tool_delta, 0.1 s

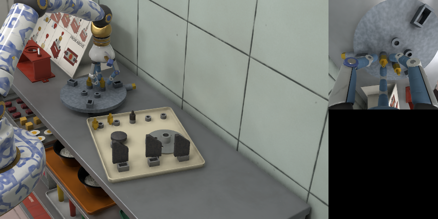R -187 964 1738, -1 100 0, -99 -1 11, 31, tips 0 -24 146, 20 12 147, -20 12 147. Base. Camera 1040, 2 53 85, 100 -4 0

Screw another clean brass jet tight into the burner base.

R500500500500500503499t500500500i500500500m500500500 B500500500
